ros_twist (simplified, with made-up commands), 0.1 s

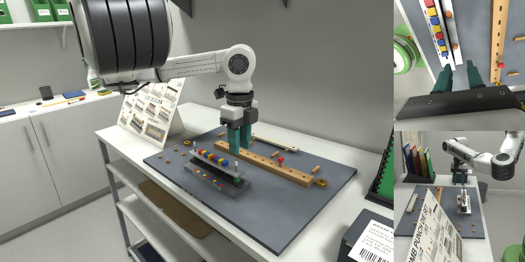R 630 51 131, 0 0 -100, 100 -1 0, 34. Base. Camera 169 -333 443, 58 71 -40, 75 -66 -7

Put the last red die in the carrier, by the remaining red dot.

twist: {linear: {x: 0.205, y: -0.103, z: -0.059}, angular: {x: -0.01, y: 0.02, z: -0.01}}
gripper: {position: 0.034}
cmd_vel: {linear: {x: 0.000, y: 0.000}, angular: {z: 0.00}}
